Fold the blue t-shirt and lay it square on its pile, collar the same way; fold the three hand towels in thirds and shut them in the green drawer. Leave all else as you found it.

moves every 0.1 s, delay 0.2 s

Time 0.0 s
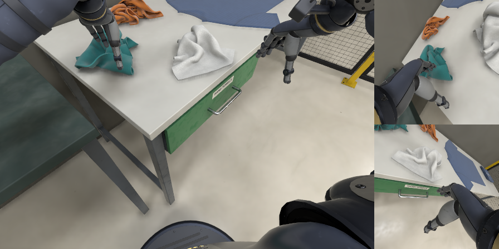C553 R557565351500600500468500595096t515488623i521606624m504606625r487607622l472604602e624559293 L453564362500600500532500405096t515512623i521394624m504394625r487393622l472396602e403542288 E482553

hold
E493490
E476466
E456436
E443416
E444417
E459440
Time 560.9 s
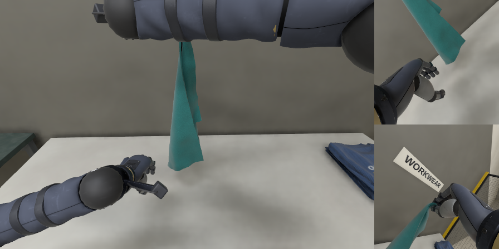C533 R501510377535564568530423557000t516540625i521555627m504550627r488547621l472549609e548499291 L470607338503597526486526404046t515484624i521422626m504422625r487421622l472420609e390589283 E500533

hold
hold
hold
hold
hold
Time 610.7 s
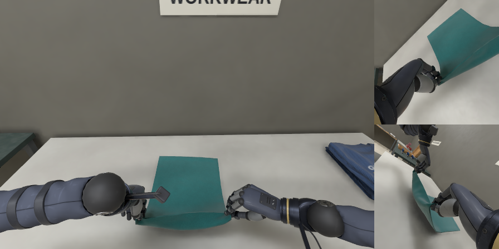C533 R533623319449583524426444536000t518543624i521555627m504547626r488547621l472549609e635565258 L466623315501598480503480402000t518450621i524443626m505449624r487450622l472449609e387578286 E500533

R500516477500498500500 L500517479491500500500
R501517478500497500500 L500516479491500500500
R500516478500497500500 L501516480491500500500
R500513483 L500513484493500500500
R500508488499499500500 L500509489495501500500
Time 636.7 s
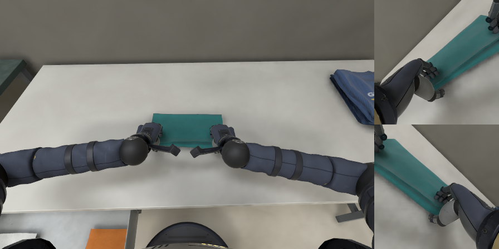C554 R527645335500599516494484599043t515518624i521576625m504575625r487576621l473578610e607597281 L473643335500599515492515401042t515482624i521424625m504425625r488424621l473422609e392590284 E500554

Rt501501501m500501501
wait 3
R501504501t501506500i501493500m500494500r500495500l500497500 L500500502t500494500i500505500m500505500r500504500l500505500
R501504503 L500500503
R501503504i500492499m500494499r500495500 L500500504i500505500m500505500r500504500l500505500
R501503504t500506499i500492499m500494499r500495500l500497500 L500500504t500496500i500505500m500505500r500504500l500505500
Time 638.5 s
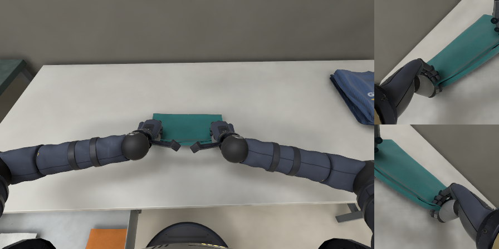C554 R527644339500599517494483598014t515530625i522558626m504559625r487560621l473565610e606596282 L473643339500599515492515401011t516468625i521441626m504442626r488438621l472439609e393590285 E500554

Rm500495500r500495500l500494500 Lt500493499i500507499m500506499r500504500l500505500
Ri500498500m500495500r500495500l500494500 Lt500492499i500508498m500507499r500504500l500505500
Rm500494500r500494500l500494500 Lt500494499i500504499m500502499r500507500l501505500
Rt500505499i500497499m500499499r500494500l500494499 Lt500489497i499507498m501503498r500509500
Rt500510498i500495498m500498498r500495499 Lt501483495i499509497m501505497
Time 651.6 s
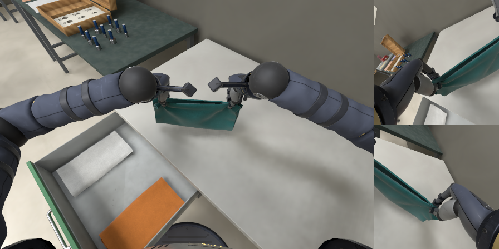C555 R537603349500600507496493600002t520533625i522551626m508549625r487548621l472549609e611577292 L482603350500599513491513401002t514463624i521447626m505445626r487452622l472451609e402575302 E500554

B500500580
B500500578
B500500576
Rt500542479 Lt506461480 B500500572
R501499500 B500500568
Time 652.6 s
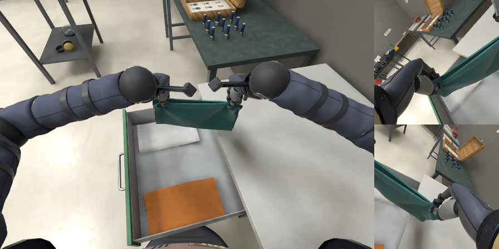C555 R537603349500600507496493600002t522533625i522551626m508549625r487548621l472549609e611577292 L483602350500599513491513401002t513464625i521448626m501447626r487452621l472451609e403575302 E500554

L500500499i498525488 B500500537
B500500530
L501500500m504513493 B500500523
R502500500 Lt507458478 B500500517
L501499500m504513493 B500500511
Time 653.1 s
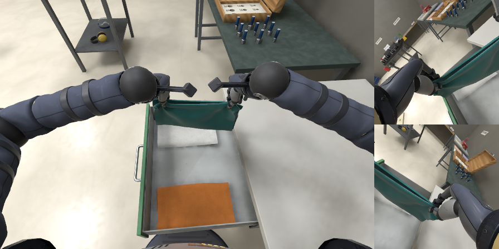C555 R537603349500600507496493600001t522534625i522551626m508549625r487548621l472549609e612577291 L483603349500599513491513401001t513465625i521448626m501448626r487452621l472451609e403575303 E500554

hold
hold
hold
L500500500 B500500500
hold
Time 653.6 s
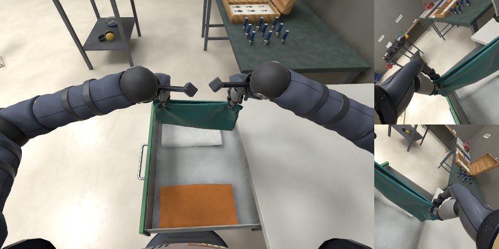C555 R537603349500600507496493600001t522534625i522551626m508549625r487548621l472549609e611577292 L483602350500599513491513401001t514464625i522448626m506447626r487452621l472451609e403575302 E500554

hold
hold
hold
Lm499515492
hold
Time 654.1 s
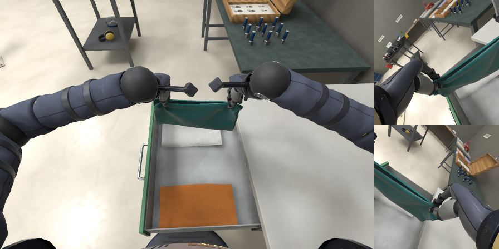C555 R537603349500600507496493600001t522534625i522551626m508549625r487548621l472549609e611577292 L483603350500599513491513401001t514464625i522448626m506446627r487452621l472451609e403575302 E500554

hold
hold
hold
hold
hold
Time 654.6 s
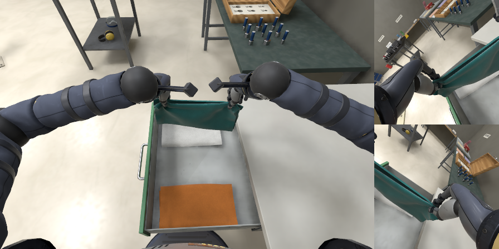C555 R537603349500600507496493600001t522534625i522551626m508549625r487548621l472549609e611577292 L483603350500599513491513401001t514464625i522448626m506446627r487452621l472451609e403575302 E500554

hold
hold
hold
hold
hold
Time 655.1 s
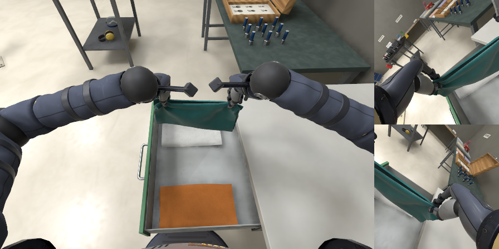C555 R537603349500600507496493600001t522534625i522551626m508549625r487548621l472549609e611577292 L483603350500599513491513401002t514464625i522448626m506446627r487452621l472451609e403575302 E500554

hold
hold
hold
hold
hold
hold
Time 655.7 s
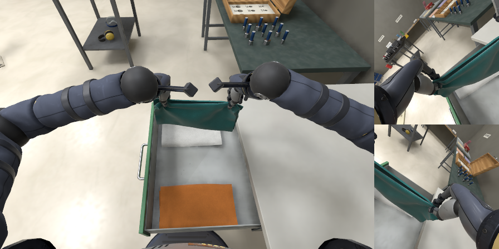C555 R537603349500600507496493600001t522534625i522551626m508549625r487548621l472549609e611577291 L483603350500599513491513401001t514464625i522448626m506446627r487452621l472451609e403575302 E500554

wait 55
R499504501 L498504500
R498510503500499500500 L497510501499499500500
R496516505499498500500 L496516502
R496519506499498500500 L496520502499498500500
R496520506499498500500 L496522502499498500500
R496520505499498500500 L496522502499498500500
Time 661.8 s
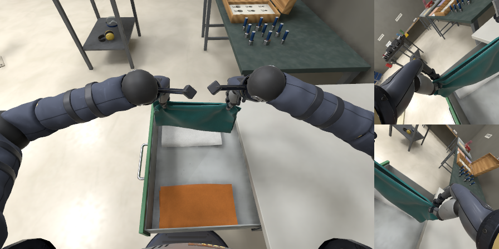C555 R536607350500600507494493600001t522534625i522551626m508549625r487547621l472549609e611579291 L482606350500599513492513401001t514464625i522448626m506446627r487452621l472451609e402577301 E500554

R497520505499498500500 L496522501
R498521505499498500500 L497521501499499500500
R498521503 L498521501498498500500
R498521502500498500500 L498523500e500506497
R499521501499498500500 L499523500499499500500
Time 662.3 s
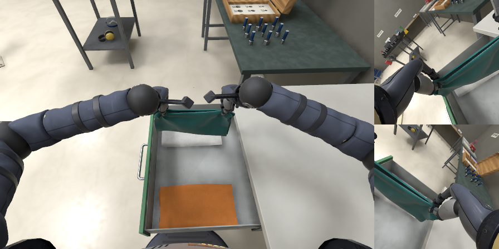C555 R534619353500600504491496599001t523534625i522551626m508548625r487547621l472549609e609583290 L480618352500599511495511401001t514464625i522448626m506446627r487452621l472451609e402582298 E500554

R500521500e500504497 L499522500499499500500
R500521500499500500500 L500522499
R500522500499500500500 L500522500499500500500
R500522500498500500500 L500522500498500500500
R501522500 L499522500
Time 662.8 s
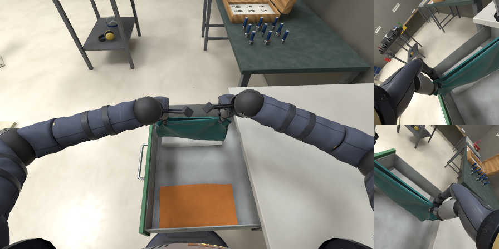C555 R534630354500600503489497599001t523534625i522551626m508548625r487547621l472549609e608587289 L480630352499600508498508400001t514464625i521448626m506446627r487452621l472451609e403586296 E500554

R501522500499500500500 L499522500499500499500
R500521500499500500500 L500522500498500500500
R500521500499500500500 L500521500
R500521500498500500500 L500520500499500500500e502504498
R500521498497499500500 L500520498498500499500
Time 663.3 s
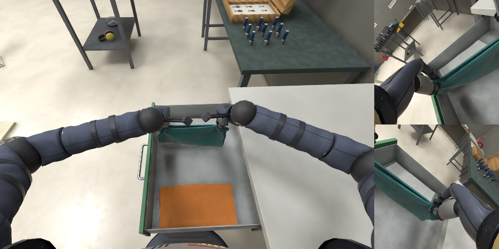C555 R534643354500600500489500599001t523533625i522551626m508548625r487547621l472549609e606592287 L480643352500600505498505400001t514464625i521448626m506446627r487452621l472451609e404591294 E500554

R501519495497500500500 L500520496496500499500
R500519491496500500500 L500520492495500500500
R500519488495500500500 L500518489496500500500
R501518487495500500500 L500518486496500500500
R501517487496500500500e501502497 L500518486496500500500
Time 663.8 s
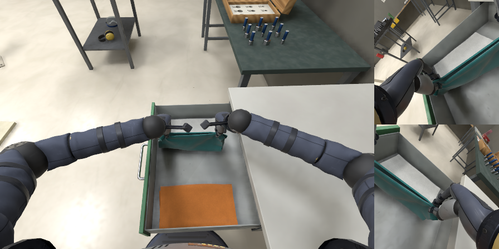C555 R534654352500600494489506599001t523533625i522551626m508548625r487547621l472549609e604595285 L480654350500600499498499400001t514464625i521448626m506446627r487452621l472451609e406594292 E500554

R501516486496500500500 L500516486496500500500i497525487m499516492
R501515486496500500500 L500515485495500500500
R501514485495500499500 L500515485495500500500
R501514484495500499500 L500515484496500500500t507458477i497525487e500503497
R501515484495500500500 L500515483496500500500t507457477i497526487
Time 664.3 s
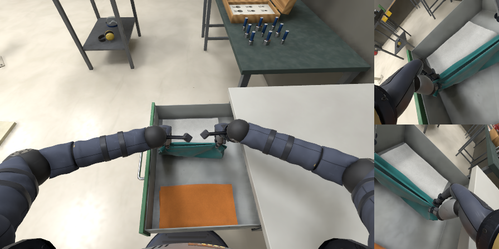C555 R534664344500599485489515598001t523533625i522551626m508548625r487547621l472549609e604598283 L480664341500600490498490401001t513464625i521448626m502447627r487452621l472451609e406599289 E500554

R501515484496500500500 L500514484496500500500
R501514484496500500500 L501514484495500500500
R501514483495500500500 L501514484495500499500
R501514484495500500500 L501514484495500499500m503515492
R501514484495500499500 L500514484495500500500
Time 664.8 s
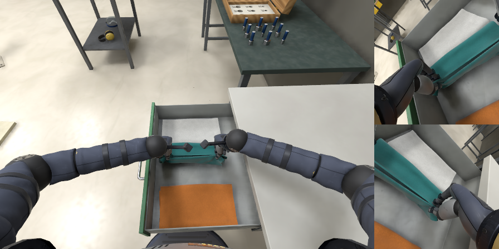C555 R534672335501597478489522597001t523534625i522551626m508548625r487547621l472549609e604600280 L481672333500598483498483402001t513464625i521449626m502448627r487452621l472451609e406601287 E500554

R501514484495500499500 L500514483496500500500
R501513484496500500500 L500513484496500500500
R501510487497499500500 L500510487497500500500
R501507491498500500500 L501507490498500500500
R500503496499500500500
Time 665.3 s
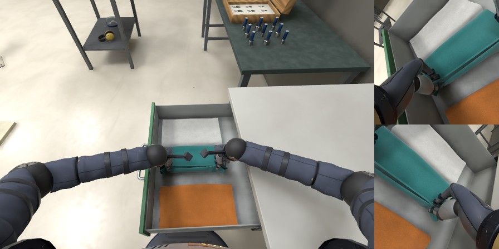C555 R535679326501595469489531595001t523533625i522551626m508548625r487547621l472549609e604603277 L481679324501597474498474403001t514464625i522449626m507448627r487452621l472451609e407604283 E500554

R500501499
hold
hold
hold
hold
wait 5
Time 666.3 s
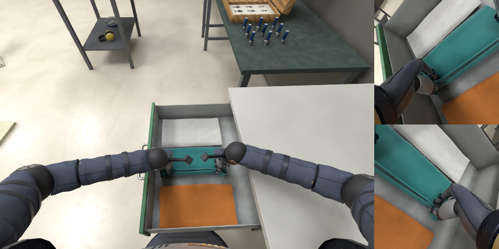C555 R535681324501595468489532594001t523533625i522551626m508548625r487547621l472549609e604603276 L481681322501596473498473404001t514465625i522449626m507448627r487452621l472451609e407605283 E500554

hold
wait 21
R500498496t498541480m497490495 L499499496t506457478i497525488
R501497494t496530487i498486493m497497497r500505501l499505501 L499498494t504469486i498515493m498507495r500495501l499495501
R501496493t494508496i500505499m497510500r500511501l498513502 L499497493t502493496i500496499m498493498r500489501l499486501
R501496494t493490499i501517500m498519500r499521501l500519501 L500496493500501500500t501510499i500482500m499479501r499479501l500479500
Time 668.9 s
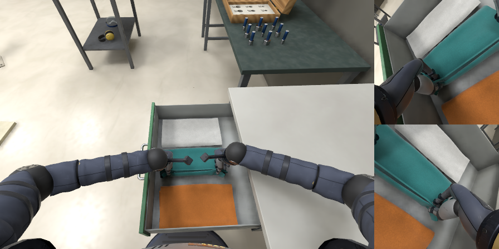C555 R535681323501595468488532594001t523533625i522551626m508548625r487548621l472549609e604603276 L481681321501596473498473404001t514465625i521449626m507448627r487452621l472451609e407605282 E500554

R501495495t493487499i500518499m498516500r500516500l501518499e504496500 L500495494t501514499i499482500m498484499r500484500
R500494495501500500500t494485500i499517498m498517500r501509499e504496500 L500495495501500500500t501516500i499483499m498486499r501492499l501492499
R499494495t498494500i499507499m499508500r501506499l501506499 L500494495t500508500i499493499m499496498r501494499l501495499
R500494495501501500500i500501500 L500494495501500500500t500501500i500499499m500499499e497497501
R500493496502500500500m500500501 L500493496502500500500m500501500e497497502
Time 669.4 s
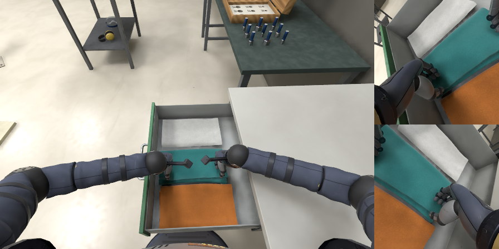C555 R535678320502595469489531594034t514522624i521572625m504570625r488567622l472572609e606602275 L481678317501596474497474404035t515478624i521428626m504428625r488433622l472430609e405605281 E500554

R500493497 L501493497l500499500
R500495498t501501500 L501495498
Lm500501500
hold
hold
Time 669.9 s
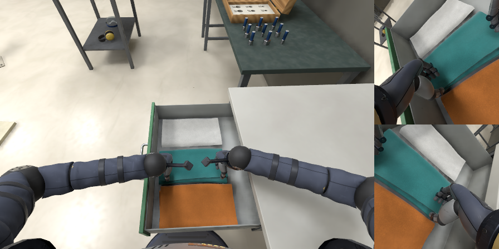C555 R536675318501596470489530595034t515522624i521571625m504572626r488571621l472573609e608601274 L481675316501597476497476403034t515477624i521429625m504428625r488428621l472427609e404604281 E500554

hold
hold
R499500500
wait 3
R500492499502500500500 L500492500503500500500
R500483498505500500500 L500483499505500500500
R500475498507501500500 L500474497506500501500
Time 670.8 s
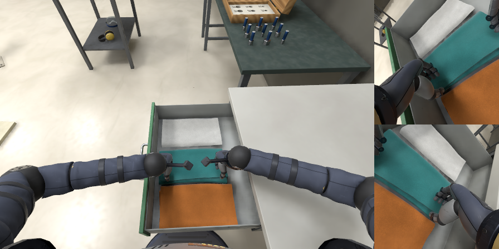C555 R535675318502595470489530595034t515523624i521571625m504572626r488571621l472573609e608601274 L481675316501597475497475403033t515477624i521429625m504429625r488428621l472427609e404604281 E500554

R501470497508501501500 L500469497508500501500
R501468497508500501500 L500468498509502500500
R502468497508500500500e510490498 L499469497509503500500e491491502
R501467496509500500500e510489498 L497469497509505500500
R502467494509500500500 L496470496509506500500
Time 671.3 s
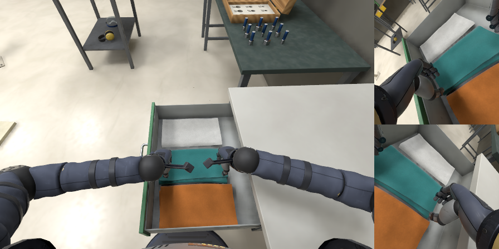C555 R535661317500599483489517598034t515523624i521571625m504572626r488571621l472573609e613598271 L481661315501599489496489401033t515477624i521429625m504429625r488428621l472427609e400602281 E500554

R503468492508500500500 L494472495509506500500
R503469492508500500500 L493474495509505500500
R503475494506500500500 L494479497507504500500
R502484496504499500500 L496486498505503500500
R501492498 L498493499
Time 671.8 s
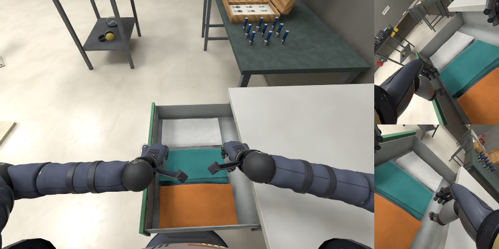C555 R537644315500600500489500599034t515523624i521571625m504572626r488571621l472573609e618593269 L478645314500600506487506401033t515477624i521429625m504429625r488428621l472427609e394596280 E500554

hold
hold
hold
hold
Le500511489
Le501519480
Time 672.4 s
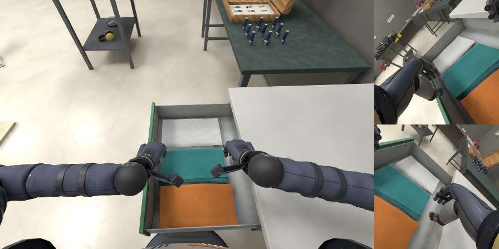C555 R537639314500600503489497599034t515523624i521571625m504572626r488571621l472573609e619592268 L477642314501599511484511402033t515477624i521429625m504429625r488428621l472427609e392595279 E500554

Le502520478
Le504518479
Le505518479
R501499501500501500500 L498500500501501500500e502513480
R502498502501502500500 L492498501502504499500e489499484
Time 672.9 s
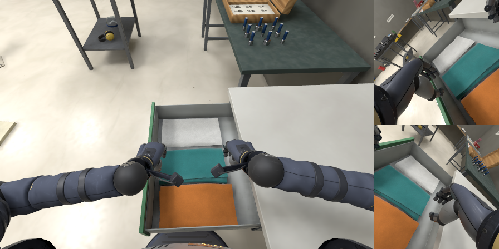C555 R537639314500600503489497599034t515523624i521571625m504572626r488571621l472573609e619592268 L477641314501599510484510402033t515477624i521429625m504429625r488428621l472427609e393603270 E500554

R504496502501502500500 L484495503504507498500
R506494503500503500500 L477494504506510497500
R507492505500504500500 L474495504507512496500
R508492506501504500500 L473496504507513496500
R509492506501504500500 L474497504508513496500
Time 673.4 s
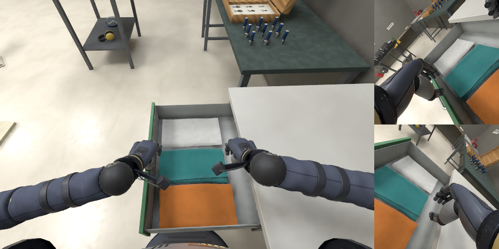C555 R539637315500600504492496600034t515523624i521571625m504572626r488571621l472573609e620591268 L471640315504599516474516405033t515477624i521429625m504429625r488428621l472427609e385599261 E500554

R509493505500504500500 L476498505508513496500
R509493505500504500500 L477499505507513496500
R510492506501504500500 L479499505507513496500
R510493506501504500500 L480500504507513496500
R510493505501503500500 L481501505506513495500
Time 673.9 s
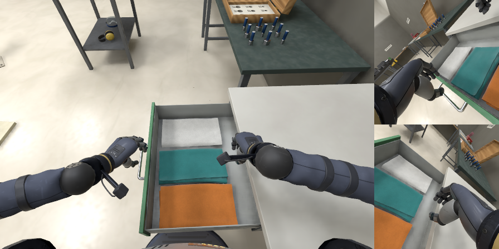C555 R544633318500600505500495600034t515523624i521571625m504572626r488571621l472573609e622589268 L458638318516595527454532417033t515477624i521429625m504429625r488428621l472427609e369578250 E500554

R510493505501502500500e507489499 L482504505505514494500
R510494506500502500500 L482507505504514494500
R510495506500502500500 L482510504504514494500
R511494506501502500500 L482511504504513494500e508525482
R512494505501502500500 L482513504504513494500e510527488
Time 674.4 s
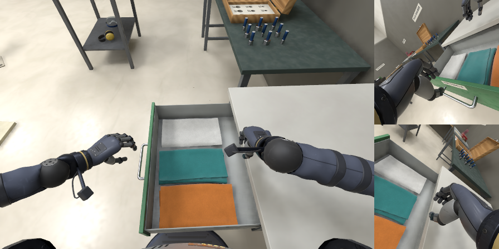C555 R549629321500600506505494600034t515523624i521571625m504572626r488571621l472573609e625584267 L448639321533589531438545436033t515477624i521429625m504429625r488428621l472427609e366571242 E500554

R512495505501503500500 L484514505504513494500e511526497
R512495506 L486515506505513493500e512526504
R513494506501502500500 L488517506505514493500e513526510
R515493506501502500500 L490518505504514494500e515526514
R515492506501502500500 L492519504504513494500
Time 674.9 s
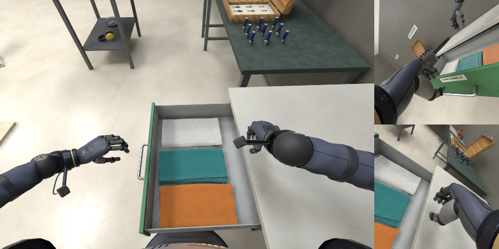C555 R556626324500600507509493599034t515523624i521571625m504572626r488571621l472573609e628579264 L439646323550582528430557457033t515477624i521429625m504429625r488428621l472427609e371585237 E500554

R516492507501503500500 L495520503504513494500
R518491507501503500500 L500522504503513494500
R521490508500504500500 L504525504502512494500
R524489508501504500500 L508529504501511494500
R524488508501503500500 L511530503501510494500
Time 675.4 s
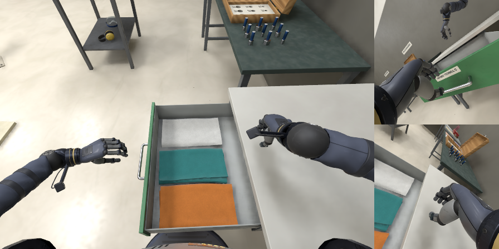C555 R564622328501600509514491599034t515523624i521571625m504572626r488571621l472573609e632573260 L436657325566573519430569479033t515477624i521429625m504429625r488428621l472427609e381599248 E500554

R519490506501503500500 L511525502501508496500
R513493504 L508517502500505498500
R506497502 L503508501500503499500
R502499500
hold
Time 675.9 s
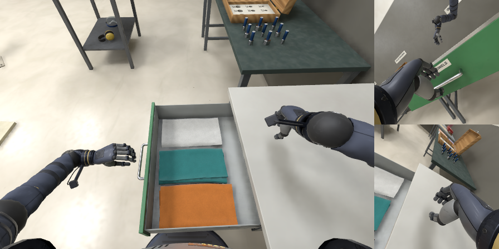C555 R575617332501599511520489597034t515523624i521571625m504572626r488572621l472573609e636565255 L441670326575566509435576492033t515477624i521429625m504429625r488428621l472427609e397609264 E500554

L500500499
hold
hold
hold
L503502500
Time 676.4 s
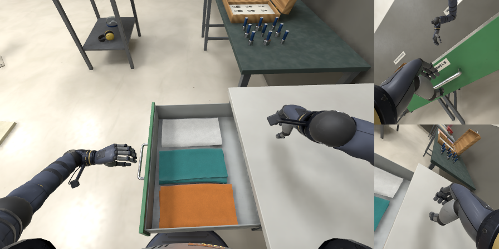C555 R576616332501599511520489597034t515523624i521571625m504572626r488572621l472573609e636565255 L442671326575565508435576493033t515477624i521429625m504429625r488428621l472427609e398610265 E500554

L506504501
L509506501500501499500
L511507501500502499500
L512508501500502500500
L512508501500502500500
L509506501
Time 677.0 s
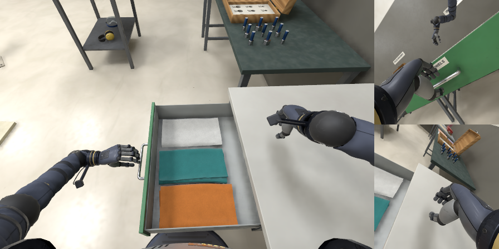C555 R576616332501599511520489597034t515523624i521571625m504572626r488572621l472573609e636565255 L446674326576565507436576494033t515477624i521429625m504429625r488428621l472427609e403611268 E500554

L506504500
L503502500
hold
hold
hold
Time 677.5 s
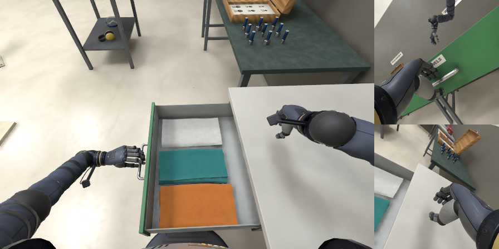C555 R576616332501599511520489597034t515523624i521571625m504572626r488572621l472573609e636565255 L450676327576565506436576495033t515477624i521429625m504429625r488428621l472427609e405612270 E500554

Lt500496500i500504500m500504500r500505500l500505500
hold
Lt500496500m500504500l500505500
Lt500497500i500503500m500504500r500505500l500505500
Lt500497500i500503500m500504500l500505500
Lt500497500i500503500m500504500r500505500l500505500
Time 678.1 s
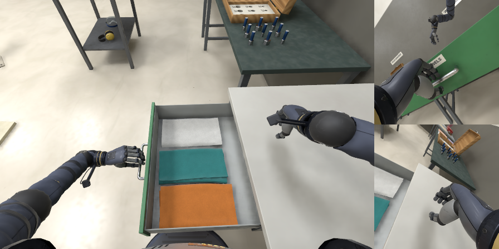C555 R576616332501599511520489597034t515523624i521571625m504572626r488572621l472573609e636565255 L450676327576565506436576495025t515473624i521432625m504433625r488433621l472432609e405612270 E500554

Lt500496500i500503500m500504500r500505500l500505500
Lt500496500i500504500m500504500r500505500l500505500
Lt500496500m500504500r500505500l500505500
Lt500496500i500504500m500505500r500499500l501505500
Lt500496500i500504500m500505500r500499500l501505500
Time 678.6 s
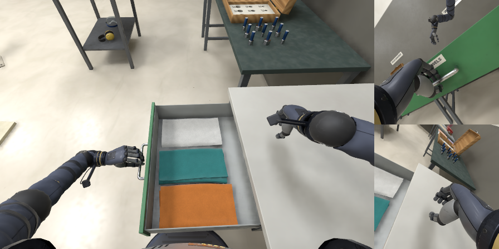C555 R576616332501599511520489597034t515523624i521571625m504572626r488572621l472573609e636565255 L450676327576565506436576495014t515468624i521438625m504440625r488440622l472440609e405612270 E500554

Lt500496500i500504500m500499500l500505500
Lt500501500i500504500l500503500
Lt500496499i500502500m500504499r500501500l500499500
Lt501487495i500506497m500508497r500502499
Lt502477491i499511495m501509497r500504499l500499500
Lt503476490i499512495m501509496
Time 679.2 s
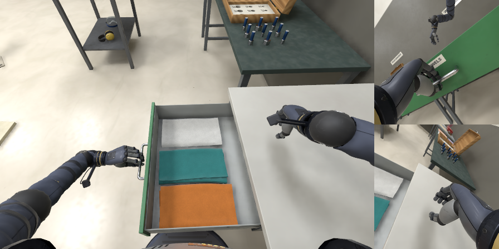C555 R576616332501599511520489597034t515523624i521571625m504572626r488572621l472573609e636565255 L450676327576565506436576495009t515465624i521441626m504440626r487439622l472446609e405612270 E500554

hold
Lr501504499
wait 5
L502499500
L507499500
L514499500
L521499501500501499500
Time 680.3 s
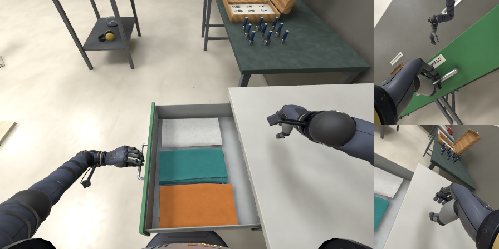C555 R576616332501599511520489597034t515523624i521571625m504572626r488572621l472573609e636565255 L450676327576565506435576495005t515463624i520443625m504442626r488441622l472445609e405612269 E500554

L525499501
L526499501
L525499501
L524499501
L524499501
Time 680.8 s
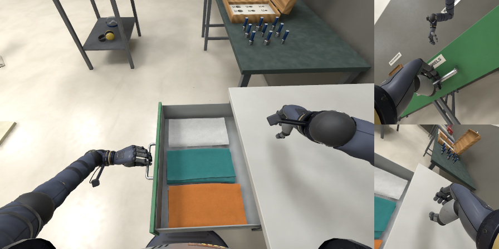C555 R576616332501599511520489597034t515523624i521571625m504572626r488572621l472573609e636565255 L460676327576564505436576496005t515463624i520443625m504443625r488441622l472445609e407614268 E500554

L524499501
L524499501
L524499501
L524499500
L524498500
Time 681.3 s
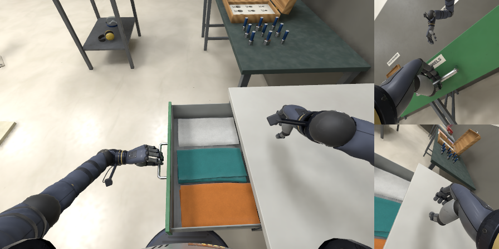C555 R576616332501599511520489597034t515523624i521571625m504572626r488572621l472573609e636565255 L472676328576564505436576496005t516463624i520443625m504443625r488442622l472445609e410616268 E500554

L524498501
L524498501
L524498500
L524498501
L524498501
